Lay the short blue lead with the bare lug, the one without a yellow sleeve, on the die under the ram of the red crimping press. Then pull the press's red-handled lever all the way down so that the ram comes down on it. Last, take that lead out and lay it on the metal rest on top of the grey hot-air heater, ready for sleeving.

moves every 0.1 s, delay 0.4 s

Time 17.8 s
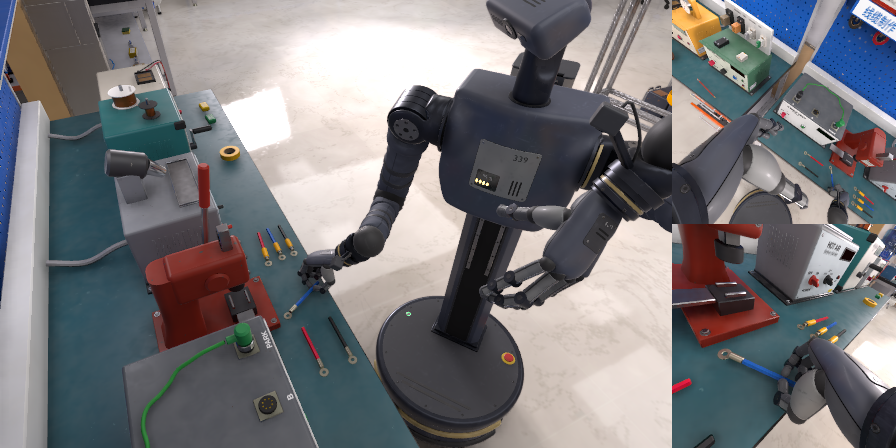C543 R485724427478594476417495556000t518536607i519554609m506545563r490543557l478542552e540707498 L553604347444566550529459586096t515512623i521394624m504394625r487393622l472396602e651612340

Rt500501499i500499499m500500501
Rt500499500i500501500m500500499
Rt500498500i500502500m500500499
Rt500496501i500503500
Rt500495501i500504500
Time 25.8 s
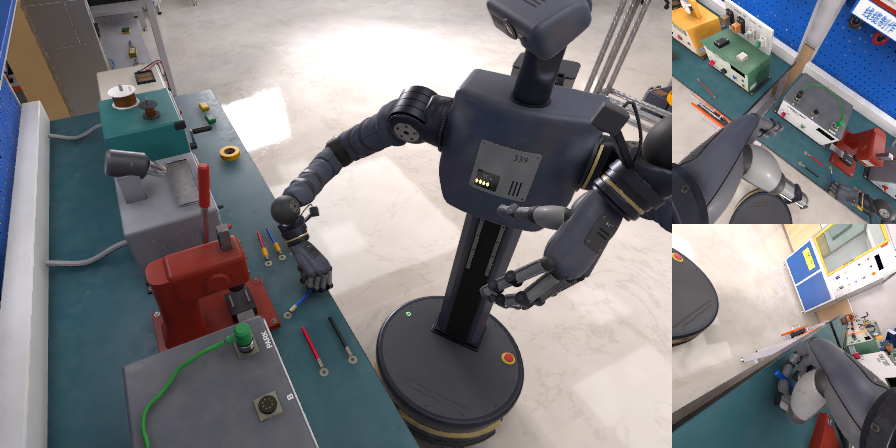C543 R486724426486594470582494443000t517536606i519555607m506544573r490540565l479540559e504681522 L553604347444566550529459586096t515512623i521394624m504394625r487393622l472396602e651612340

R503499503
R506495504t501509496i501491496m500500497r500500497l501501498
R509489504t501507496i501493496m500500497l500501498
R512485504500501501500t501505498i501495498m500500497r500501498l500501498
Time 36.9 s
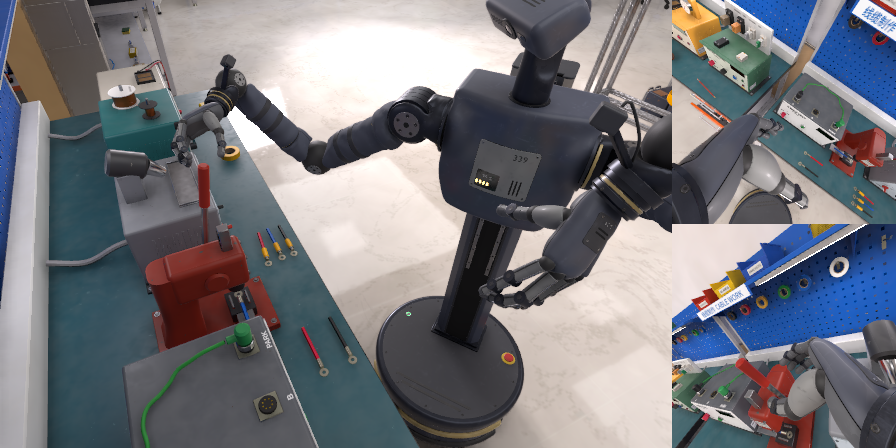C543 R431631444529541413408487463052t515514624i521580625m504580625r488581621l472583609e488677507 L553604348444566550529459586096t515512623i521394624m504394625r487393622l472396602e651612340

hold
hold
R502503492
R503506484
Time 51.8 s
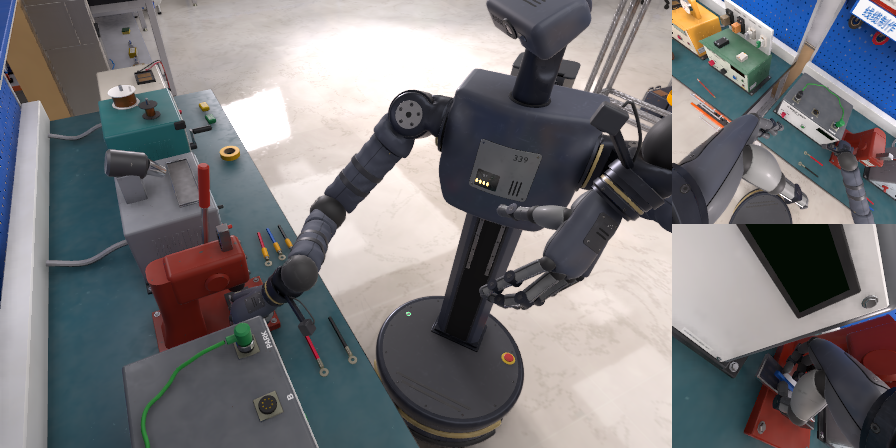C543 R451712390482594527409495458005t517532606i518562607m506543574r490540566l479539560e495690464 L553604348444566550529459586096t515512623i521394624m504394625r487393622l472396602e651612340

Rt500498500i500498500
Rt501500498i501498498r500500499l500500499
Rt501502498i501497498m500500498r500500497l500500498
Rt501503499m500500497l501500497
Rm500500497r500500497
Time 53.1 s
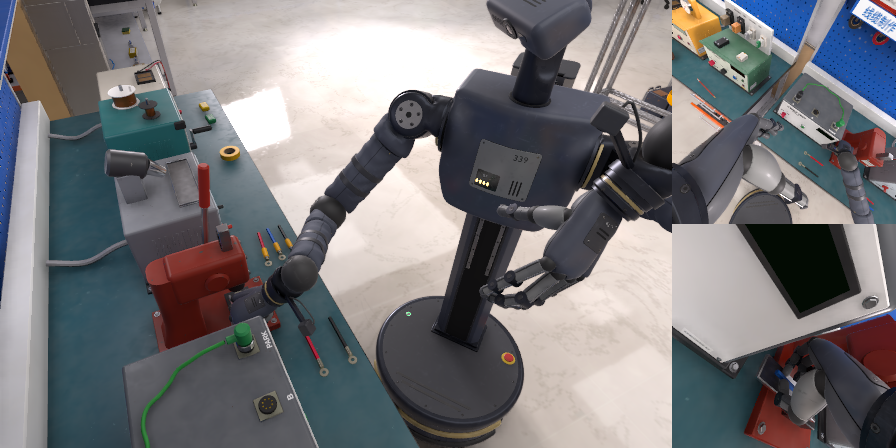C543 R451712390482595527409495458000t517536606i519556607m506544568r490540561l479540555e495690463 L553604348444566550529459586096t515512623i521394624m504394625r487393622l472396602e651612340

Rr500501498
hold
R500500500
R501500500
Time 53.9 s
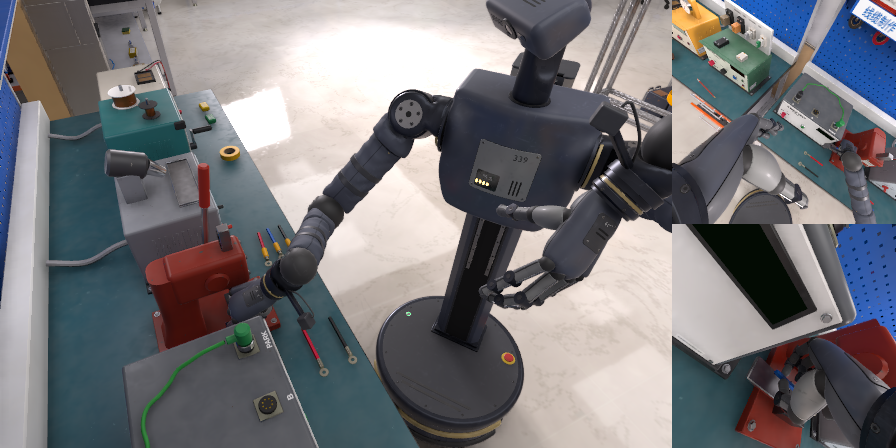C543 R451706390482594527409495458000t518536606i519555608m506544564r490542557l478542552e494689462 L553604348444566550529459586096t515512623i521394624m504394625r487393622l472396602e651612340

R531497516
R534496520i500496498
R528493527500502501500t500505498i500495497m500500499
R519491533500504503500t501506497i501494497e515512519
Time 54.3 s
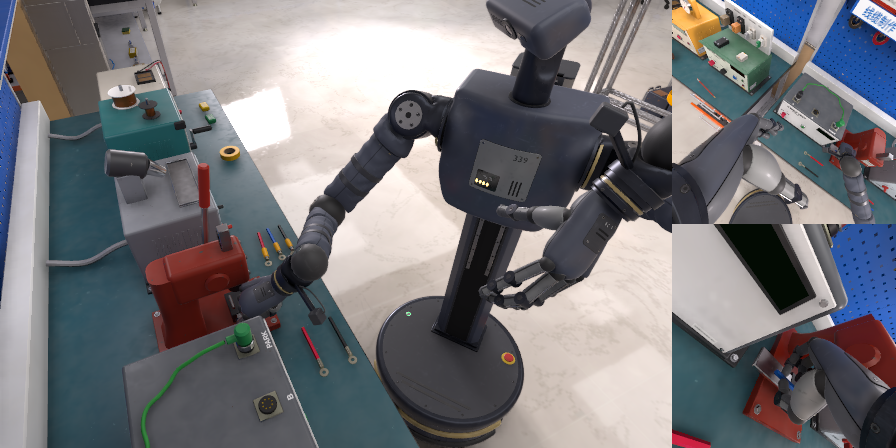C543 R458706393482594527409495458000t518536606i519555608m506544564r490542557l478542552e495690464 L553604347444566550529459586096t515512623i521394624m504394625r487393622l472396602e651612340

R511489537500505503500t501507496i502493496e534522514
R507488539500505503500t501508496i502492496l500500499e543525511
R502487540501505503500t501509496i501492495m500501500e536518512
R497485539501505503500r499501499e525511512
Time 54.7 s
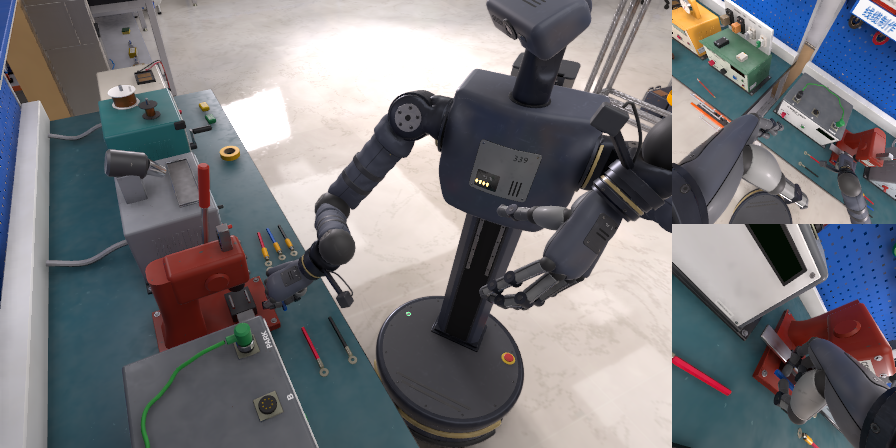C543 R470703403481594527409493460000t518536606i519555608m506545563r490542557l478542552e498694471 L553604347444566550529459586096t515512623i521394624m504394625r487393622l472396602e651612340

R491483536501505503500i501491495e515506510
R485481533501504503500t501510495e506502508
R480479530500503503500e498498505
R477478526500503502500e492497501
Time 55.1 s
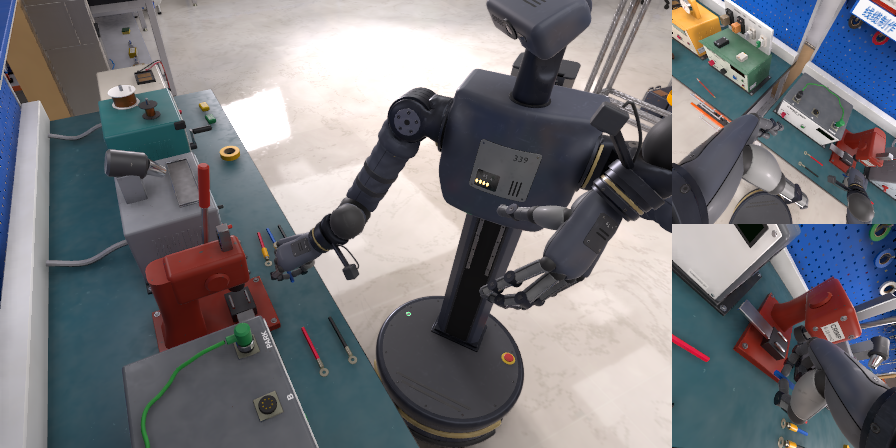C543 R473698419479594528407489466000t518536606i519555608m506545563r490542556l478542551e513702478 L553604347444566550529459586096t515512623i521394624m504394625r487393622l472396602e651612340

R474478523e492498492
R471477520501501501500e495499483
R470479519t501507496e496498478
R469480519t501508496i500491494e492496477
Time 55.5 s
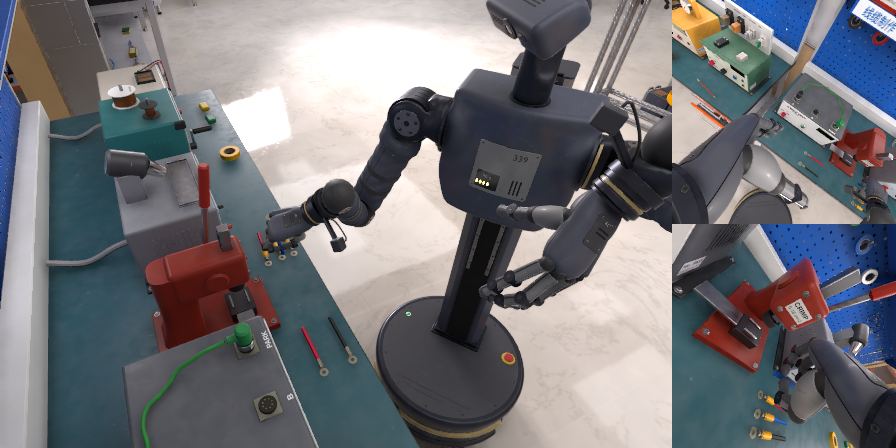C543 R465689433476593529405485471000t517537606i520555608m506545563r489543556l478542551e516704481 L553604348444566550529459586096t515512623i521394624m504394625r487393622l472396602e651612340

R468482519500499500500e484493486
R467483519500498499500e478489497
R466485520500498499500t502509495
R466487520500497499500
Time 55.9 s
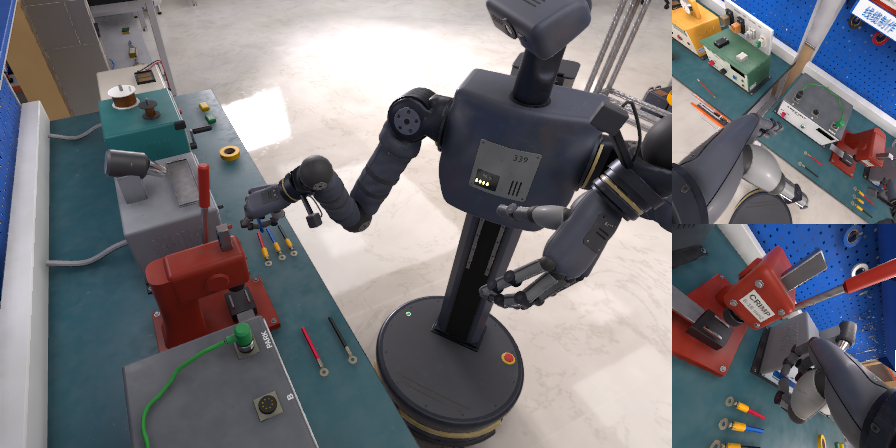C543 R453680442477593530405485473000t517537606i520555608m506545563r489543556l478542551e513703475 L553604347444566550529459586096t515512623i521394624m504394625r487393622l472396602e651612340

R466488520501496498500
R466489521501496498500
R465490521500495497500
R466492521500495497500
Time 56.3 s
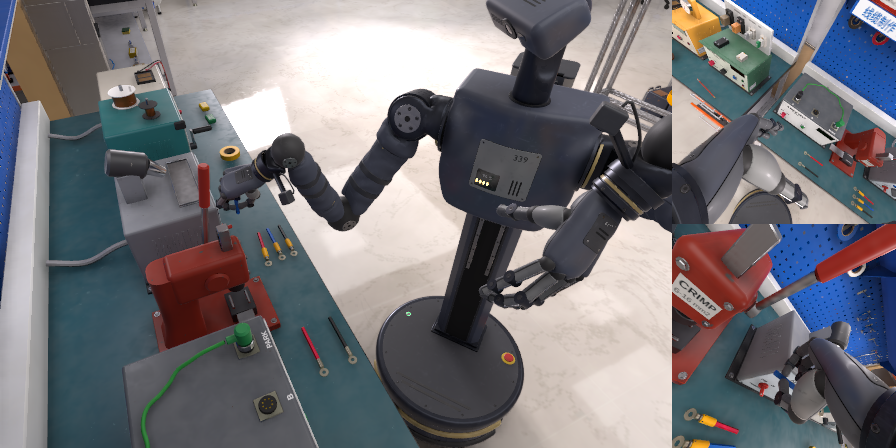C543 R438673451478593529406486470000t517537606i519555608m506545563r489543556l478542551e505698472 L553604348444566550529459586096t515512623i521394624m504394625r487393622l472396602e651612340

R469494519500495498500e481484516
R473495516501496498500
R479496513501497498500
R486497509500498499500
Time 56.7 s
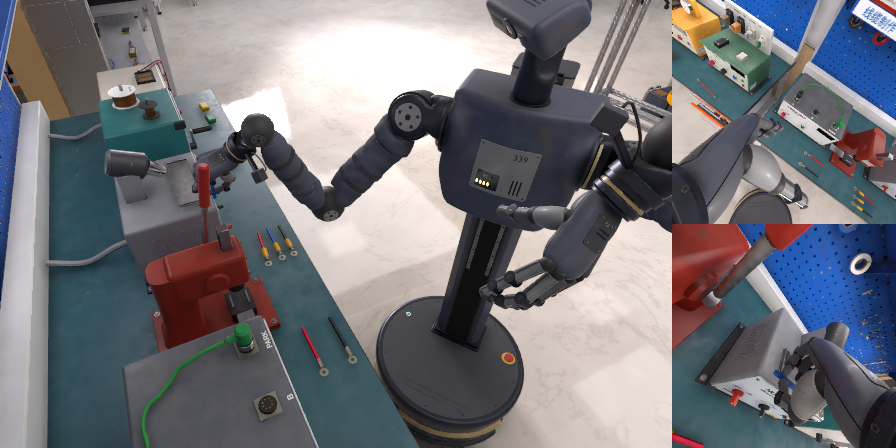C543 R423669459480594528407491463000t518536606i519555608m506545563r489543556l478542551e495691474 L553604347444566550529459586096t515512623i521394624m504394625r487393622l472396602e651612340

R493499504t501508496i502492495
R498500501500499500500t501505498i501495497m500500499
Rt501503498i501496497
Rm500499500l501500501
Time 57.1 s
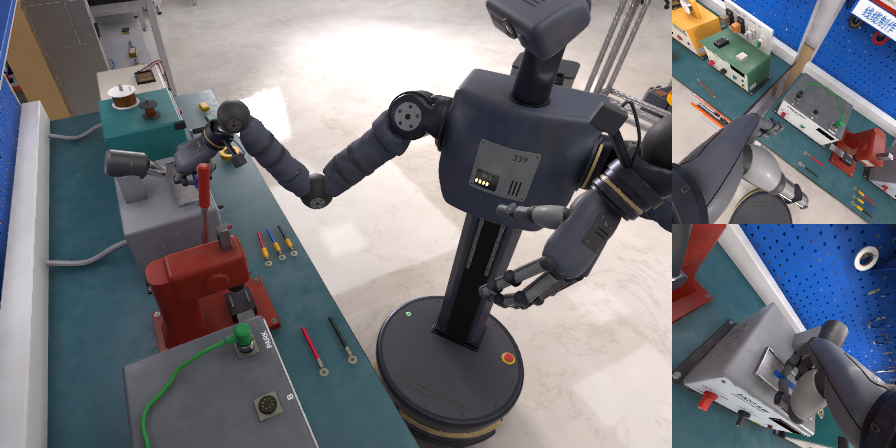C543 R413667466482594528409495458000t518536606i519555608m506545563r489543556l478542551e487685479 L553604348444566550529459586096t515512623i521394624m504394625r487393622l472396602e651612340

R500500500
R496504499498501499500m500500501r500500501
R491508499496501498500
R489513498494501498500
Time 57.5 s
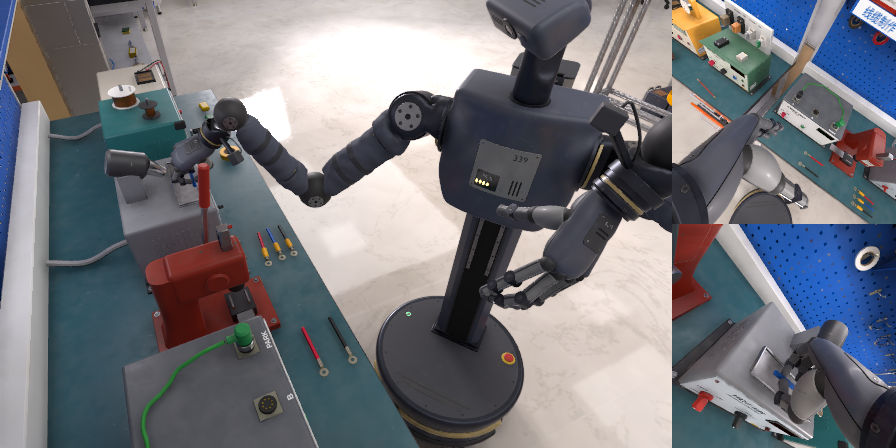C543 R411667467482595527410495457000t518536606i519555608m506545562r489543556l478542551e486684480 L553604348444566550529459586096t515512623i521394624m504394625r487393622l472396602e651612340

R490516498495501498500
R494515499497500499500
R498511500
hold
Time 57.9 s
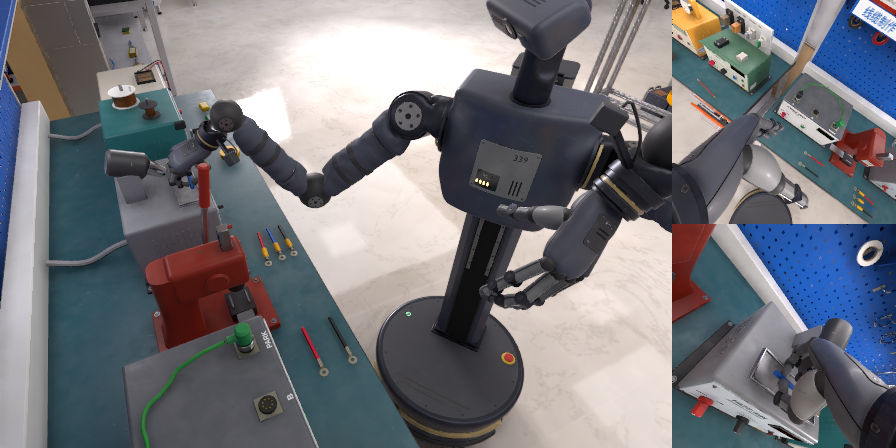C543 R409669466484596524409495458000t518536606i520555608m506545563r490543557l478542551e486684479 L553604347444566550529459586096t515512623i521394624m504394625r487393622l472396602e651612340

hold
R500501500i500496498
hold
Rt500503499i500497498
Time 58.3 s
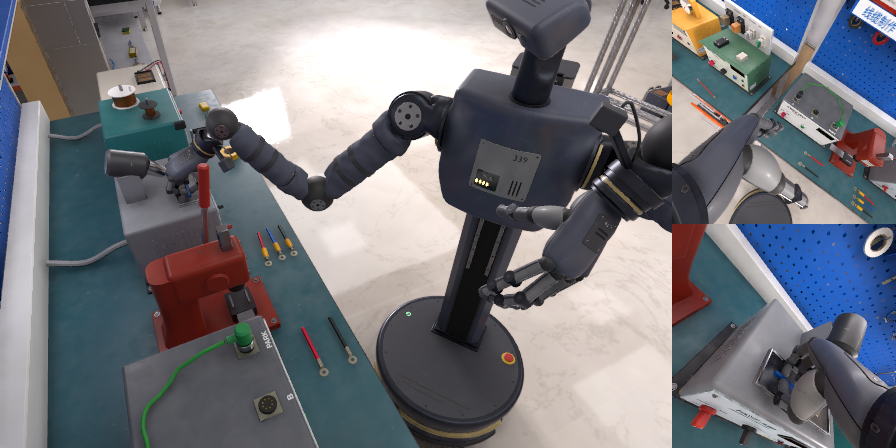C543 R407675466485597520409495459000t518536606i520555607m506545563r490543557l478542552e488686478 L553604348444566550529459586096t515512623i521394624m504394625r487393622l472396602e651612340

Rt500501500i500499500
Rt500499500i500501500
Rt500497500i500502500
Rt500496500i500503499
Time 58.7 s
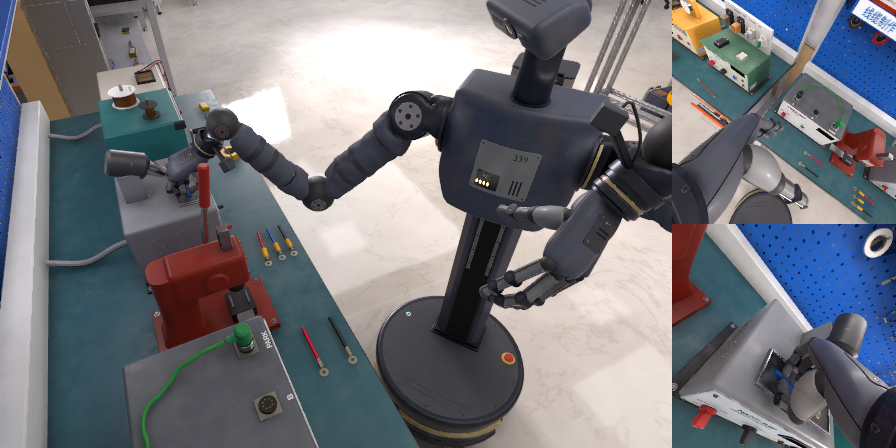C543 R407675465485597520409495459000t518536606i519555608m506545563r490543557l478542552e488686478 L553604348444566550529459586096t515512623i521394624m504394625r487393622l472396602e651612340

Rt500495501i500505500
Rt500492501i499509500m500499505r500500502l500498503
Rt500491502m500498507r501497504l500499503
R500501501t500491502i499504500m500498508r500499504l501498505
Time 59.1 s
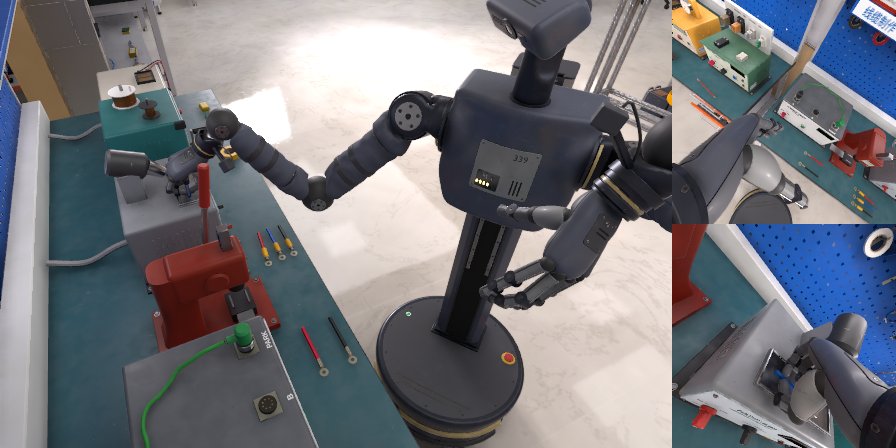C543 R407675465485597520409495459001t518535605i519556608m506545563r490543557l478542552e488686478 L553604347444566550529459586096t515512623i521394624m504394625r487393622l472396602e651612340

Rt500492502m500500506r500497504l500500503
Rr500498503l500500503
Rr500499503l500500502
R500501500t501497501m500500501r500500502
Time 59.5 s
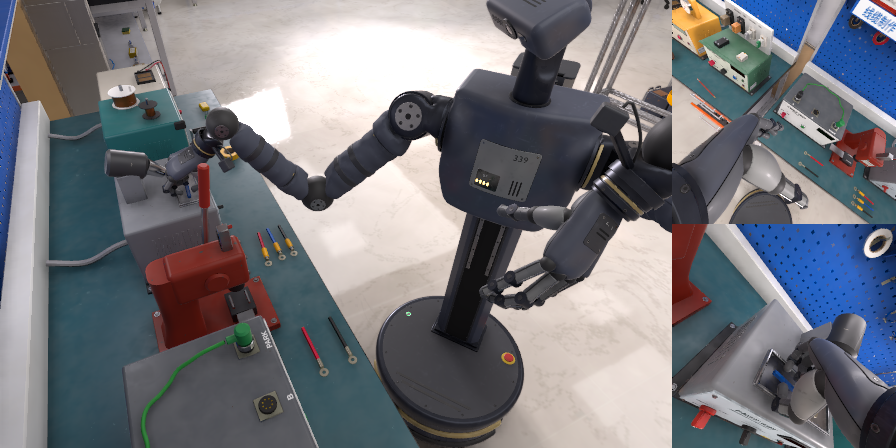C543 R407675465485597520409495459010t517529605i518565607m506543569r490541560l478540554e488685478 L553604347444566550529459586096t515512623i521394624m504394625r487393622l472396602e651612340

R501496500r500500502
R502489499t501498501r500500502l501500501
R508479499t500502500r500501501
R517472499t500505499
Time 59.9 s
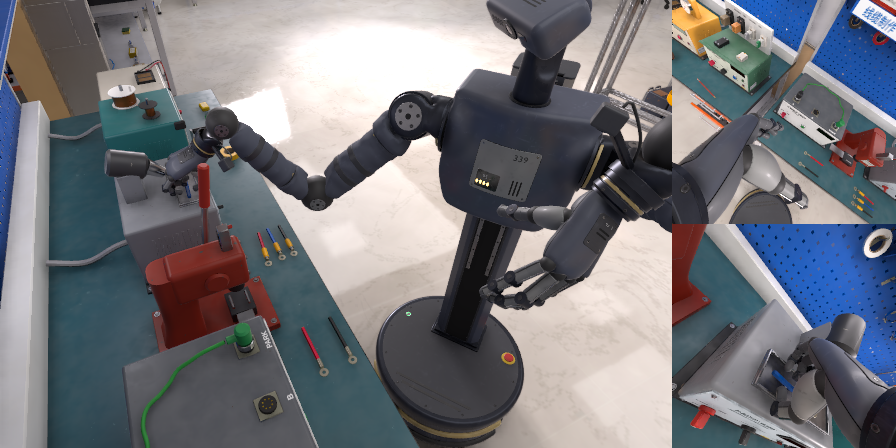C543 R407675465485597520409495459014t517525605i518565607m506544573r490540564l478540558e488685478 L553604347444566550529459586096t515512623i521394624m504394625r487393622l472396602e651612340

R531472501t500505499l500499501
R541476504t500503500e501500508
R540482505e500495545
R533486504t500501501e499483574
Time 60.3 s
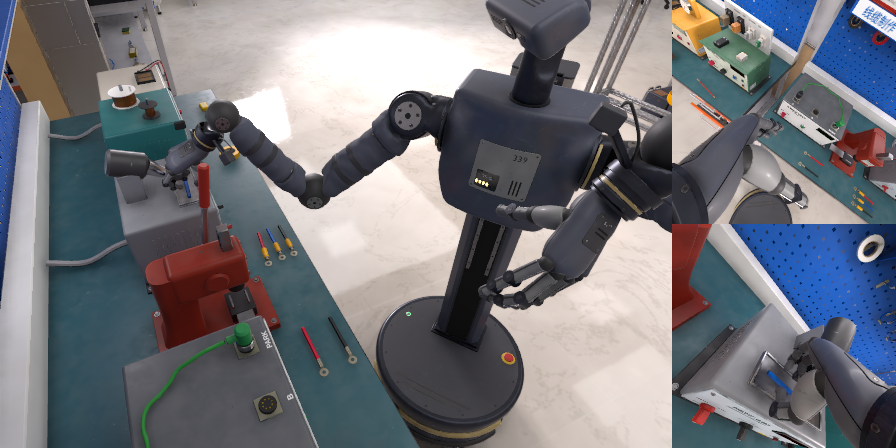C543 R409669465485597520409495459015t518524606i518565607m506543574r490540566l479540559e486684478 L553604348444566550529459586096t515512623i521394624m504394625r487393622l472396602e651612340

R528489504e500475571
R524490502e501476550
R517493500e501483531
R508496499e500491514
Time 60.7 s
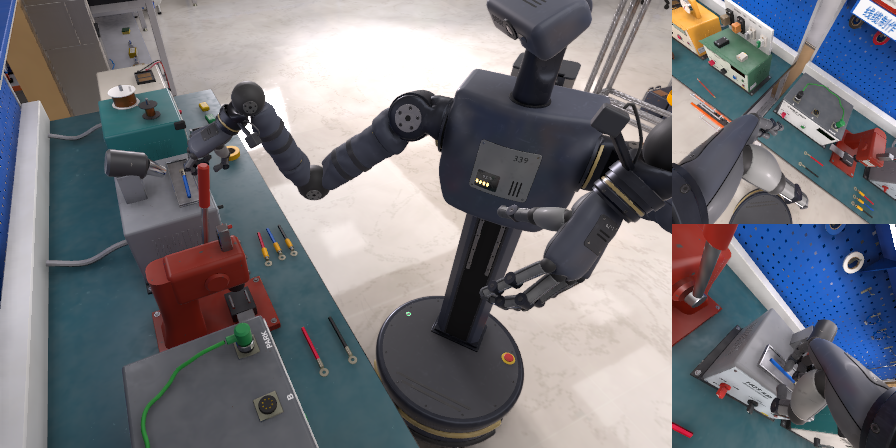C543 R425659466484597520409494459011t518528606i518565607m506543574r490540566l479539560e486682486 L553604347444566550529458586096t515512623i521394624m504394625r487393622l472396602e651612340

R502499499
hold
hold
hold
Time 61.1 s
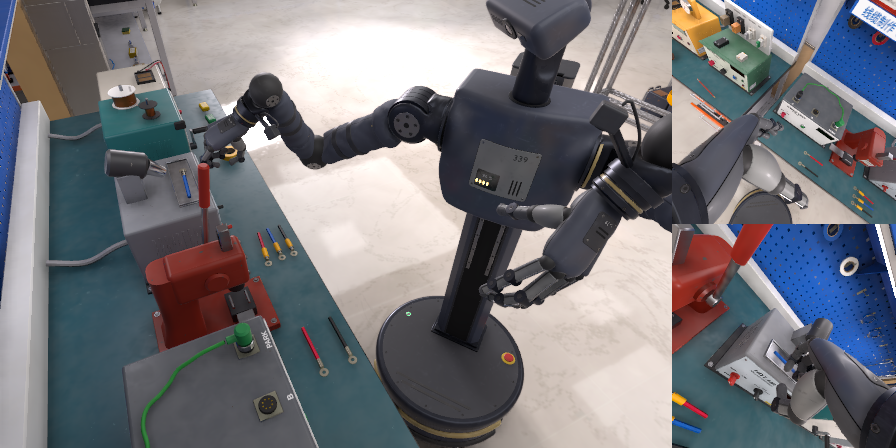C543 R434655467485597520409494459010t518529606i518565607m506543574r490540566l479539560e486673509 L553604348444566550529459586096t515512623i521394624m504394625r487393622l472396602e651612340

hold
hold
hold
hold
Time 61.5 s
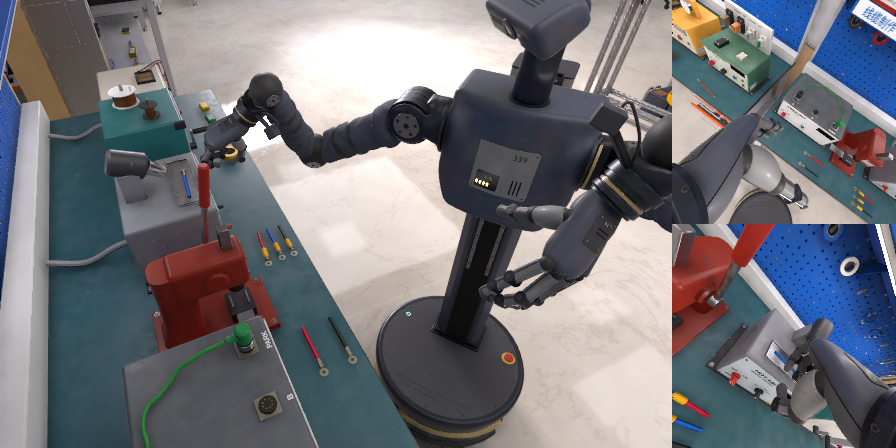C543 R433655467485597520409495459010t518529606i518565607m506543574r490540566l479539560e486673509 L553604348444566550529459586096t515512623i521394624m504394625r487393622l472396602e651612340

hold
hold
hold
hold
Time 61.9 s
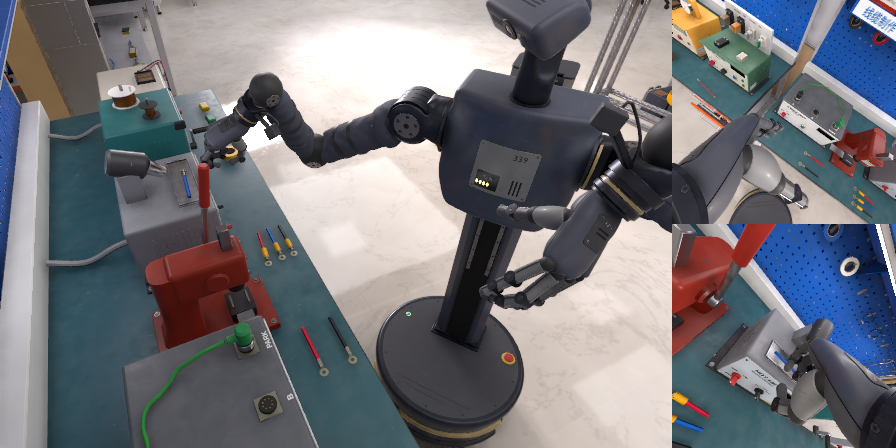C543 R434655467485597520409495459010t518529606i518565607m506543574r490540566l479539560e486673509 L553604347444566550529459586096t515512623i521394624m504394625r487393622l472396602e651612340

hold
hold
hold
hold
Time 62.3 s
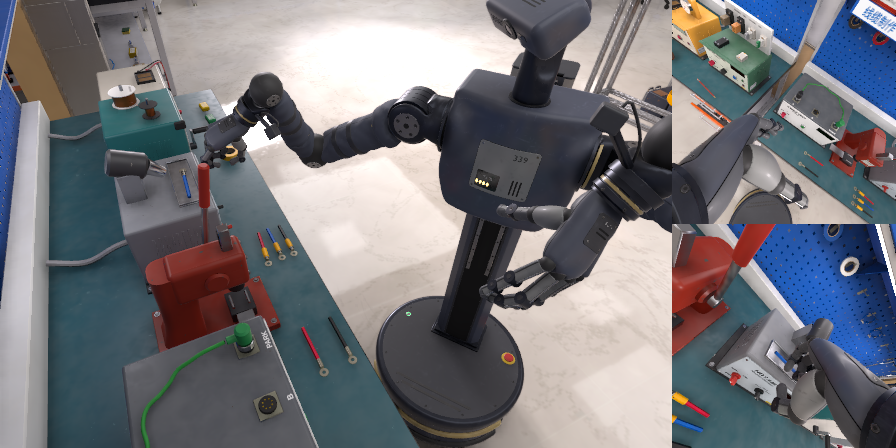C543 R434655467485597520409495459010t518529606i518565607m506543574r490540566l479539560e486673509 L553604347444566550529459586096t515512623i521394624m504394625r487393622l472396602e651612340

done
